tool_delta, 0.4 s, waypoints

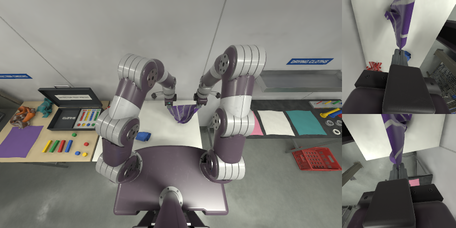R 184 644 433, 0 100 0, 0 0 100, 7. L -13 646 431, -1 100 0, 0 0 -100, 2. Base. Head 0 60. Camera 1837, 0 87 50, 100 0 0

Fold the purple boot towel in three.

R500513451484500500501 L499486452515500500501 B500500500
